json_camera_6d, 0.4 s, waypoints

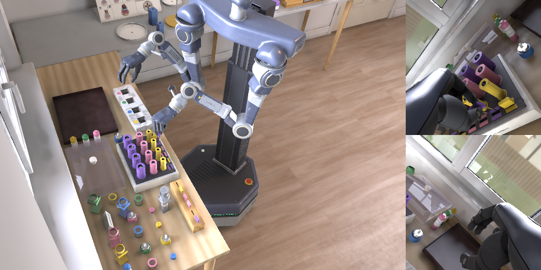R -349 -254 1829, -36 82 44, -61 15 -78, 42, tips 15 18 124, 24 75 126, 6 75 125, -10 40 66, -22 39 60. L -199 -11 1774, -16 82 54, 84 -18 52, 0, tips 16 -37 124, 16 -54 125, 7 -45 63, -11 -43 56, -22 -42 51. Base. Camera 1442, 7 -67 -74
{"right": {"position": [-0.349, -0.254, 1.829], "rotation": [0.703, 0.551, -0.449, -0.613, 0.151, -0.776], "gripper": 0.042, "thumb": [0.015, 0.018, 0.124], "index": [0.024, 0.075, 0.126], "middle": [0.006, 0.075, 0.125], "ring": [-0.010, 0.040, 0.066], "little": [-0.022, 0.039, 0.060]}, "left": {"position": [-0.199, -0.011, 1.774], "rotation": [-0.524, -0.539, 0.659, 0.836, -0.179, 0.518], "gripper": 0.000, "thumb": [0.016, -0.037, 0.124], "index": [0.016, -0.054, 0.125], "middle": [0.007, -0.045, 0.063], "ring": [-0.011, -0.043, 0.056], "little": [-0.022, -0.042, 0.051]}, "base": [0.000, 0.000, 0.000]}

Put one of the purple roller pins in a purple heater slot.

{"right": {"position": [-0.349, -0.254, 1.829], "rotation": [0.703, 0.552, -0.448, -0.613, 0.151, -0.776], "gripper": 0.042, "thumb": [0.015, 0.018, 0.124], "index": [0.024, 0.075, 0.126], "middle": [0.006, 0.075, 0.125], "ring": [-0.010, 0.040, 0.066], "little": [-0.021, 0.039, 0.060]}, "left": {"position": [-0.202, -0.004, 1.781], "rotation": [-0.535, -0.539, 0.651, 0.828, -0.181, 0.531], "gripper": 0.000, "thumb": [0.018, -0.048, 0.120], "index": [0.018, -0.043, 0.121], "middle": [0.007, -0.045, 0.063], "ring": [-0.011, -0.043, 0.056], "little": [-0.021, -0.041, 0.052]}, "base": [0.000, 0.000, 0.000]}
